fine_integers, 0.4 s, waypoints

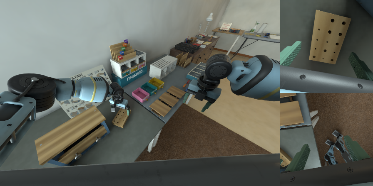R 399 -289 1056, -1 -1 -100, -66 -75 1, 80. L 521 112 853, 0 0 -100, 40 92 0, 110. Base. Head -3 45. Camera 123 -4 1424, 71 -4 -70, -5 -100 0
39932,-28870,105559,29257,-11079,-41,7985,52141,11204,85341,-6445,-30739,-28,11000,0,0,0,-519,7782

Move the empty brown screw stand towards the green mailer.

39939,-28852,105552,29253,-11061,-72,8061,52101,11452,77962,-6310,-30799,-22,11000,-10,9,2,-516,7782
